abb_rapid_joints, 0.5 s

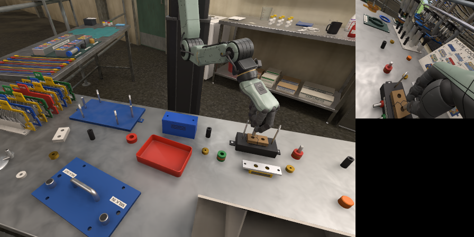R joints -35 13 99 5 -72 -7, 540 370 111, 4 4 -100, 74 67 6, 0, tips 20 45 149, 30 61 150, 8 67 150, -13 51 69. Torso joints 715. Camera 1079 192 518, -77 -16 -62, -21 98 2
MoveAbsJ [-35.2,12.6,99.4,5.2,-72.0,-7.0], vmax, fine, tool0;
g_MoveTo 0.1;
Set_thumb [19.8,45.0,148.7];
Set_index [30.5,61.0,149.5];
Set_middle [8.0,67.4,149.9];
Set_ring [-13.3,50.6,69.4];
Set_torso [714.8];

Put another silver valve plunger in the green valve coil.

MoveAbsJ [-35.1,13.6,102.1,5.2,-75.7,-6.8], vmax, fine, tool0;
g_MoveTo 0.0;
Set_thumb [19.8,52.0,146.7];
Set_index [29.7,58.4,148.6];
Set_middle [7.8,62.9,148.0];
Set_ring [-13.3,51.6,68.4];
